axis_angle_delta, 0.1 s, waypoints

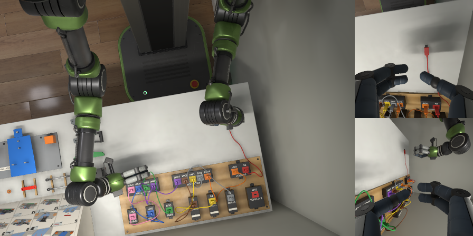R 525 -127 155, -15 96 -25, -9 24 97, 14, tips 0 -16 130, 12 15 130, -12 15 130. L 401 154 82, 2 -11 -99, 19 98 -10, 21, tips 0 20 130, 12 -19 131, -12 -18 131. Base. Camera 461 -22 1401, -7 2 -100, 18 98 0

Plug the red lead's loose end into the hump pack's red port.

right position: 0.0 -0.1 0.1; gripper: 1.4; thumb: 0.0 0.1 0.0; index: 0.0 0.0 0.0; middle: 0.0 0.0 0.1
left position: -1.4 2.0 -2.2; rotation: 0.52 0.18 0.83 7.5; gripper: 2.1; thumb: 0.0 0.0 0.0; index: 0.0 0.0 0.0; middle: 0.0 0.0 0.0
base: 0.0 0.0 0.0
